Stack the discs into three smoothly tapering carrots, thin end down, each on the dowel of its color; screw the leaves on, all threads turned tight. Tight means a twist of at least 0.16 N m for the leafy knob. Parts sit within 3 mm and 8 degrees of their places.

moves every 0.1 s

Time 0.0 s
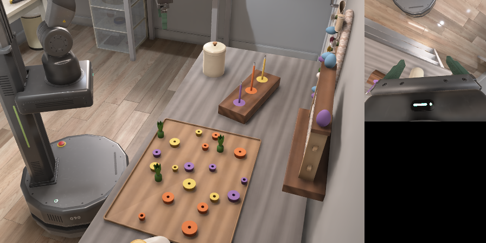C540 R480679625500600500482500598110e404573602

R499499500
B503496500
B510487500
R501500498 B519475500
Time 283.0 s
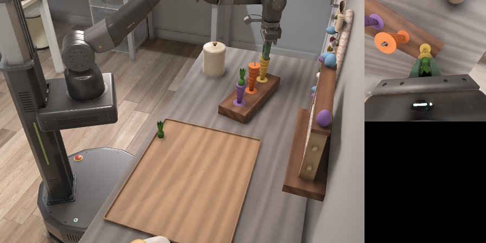C540 R584697582500600500512500599022e494619578

R500500500500554500500
R500500500500553500500
R500500500500545500500
R500500499499531500500
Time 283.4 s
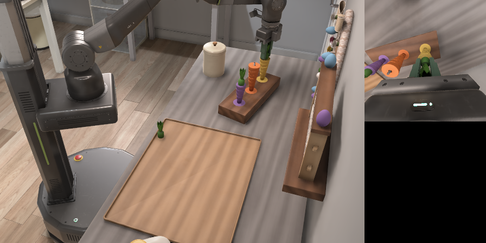C540 R584697582500600500575500567022e494619578

R500500499499521500500
R500500499500518500500
R500500499500517500500
R500500499499517500500
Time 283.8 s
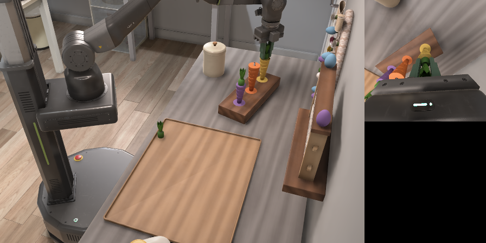C540 R584697582500600500590500543022e494619578

R500500499499526500500
R500500499500540500500
R500500499500549500500
R500500499500553500500
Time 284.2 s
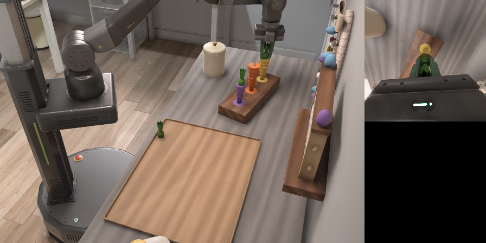C540 R584697582500600500598500482022e494619578

R500500499500553500500
R499500499500553500500
R499500499500550500500
R499500499500542500500
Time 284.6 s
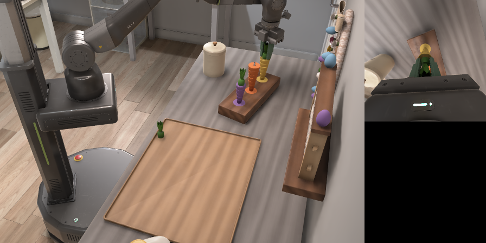C540 R585697582500600500558500418022e494619579

R499500499500529500500
R499500499500513500500
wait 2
R499500500500500500512
hold
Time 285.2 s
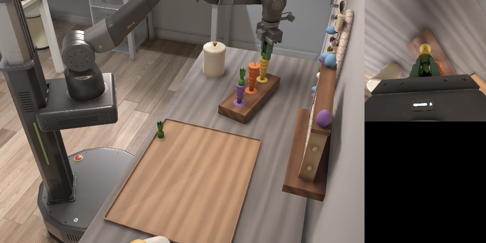C540 R585697582500600500541500409022e494619579

hold
hold
hold
hold
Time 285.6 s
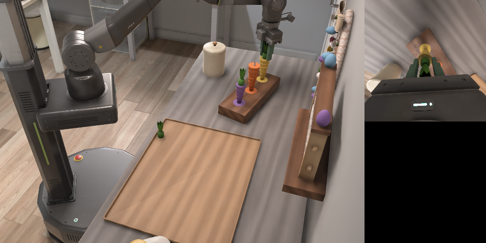C540 R585698582500600500541500409034e494619579

R499495499500499500500
R499478499500493500500
R499463500500485500500
R499472500500474500500
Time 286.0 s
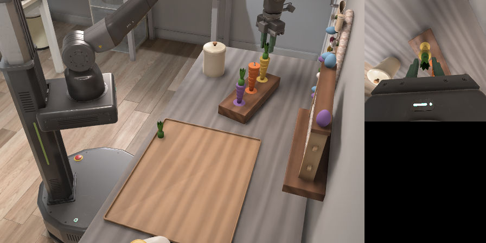C540 R585687582500600500556500417034e492617578

R499491500500464500500
R499500500500458500500
R499500500500454500500
R499499500500453500500
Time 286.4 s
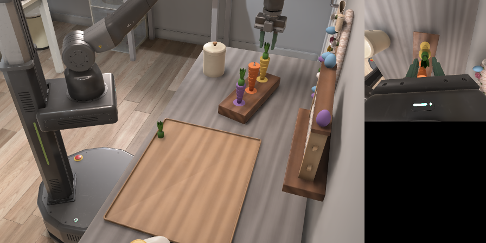C540 R585687582500600500595500469034e492617578

R499499500500453500500
R499499500500453500500
R499500500500454500500
R499500500500459500500
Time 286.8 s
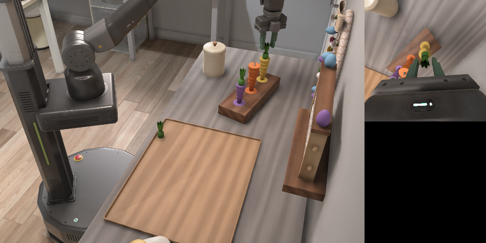C540 R585687582500600500593500538034e492617578

R499499500500467500500
R499499500500482500500
R498499499500494500500
hold
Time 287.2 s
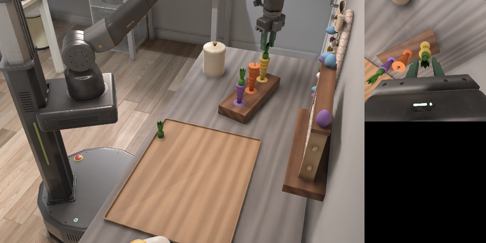C540 R584687582500600500581500559034e492617578

R499499500500500500496
hold
hold
hold
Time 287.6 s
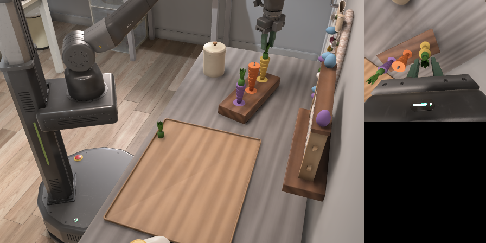C540 R585687582500600500581500559030e492617578

R499499500500501500496
hold
R499499499500500500496
hold
